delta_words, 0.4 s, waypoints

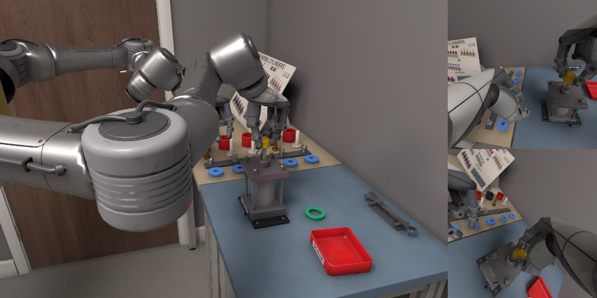R 90 304 709, 0 100 0, 74 0 67, 19, tips 15 29 134, 26 65 136, 6 64 135, -11 44 64. L -8 327 802, 27 91 -33, -78 0 -63, 7, tips 16 -34 134, 17 -67 135, 7 -47 81, -11 -44 72. Base. Camera 500, -1 42 91, 100 2 0

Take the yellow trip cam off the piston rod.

R left 1 up 31 near 1 tipaway 0 close 15t502529489i497483494m500486493r500501497 L right 0 close 1t500500499i500499500m500500500r500500499
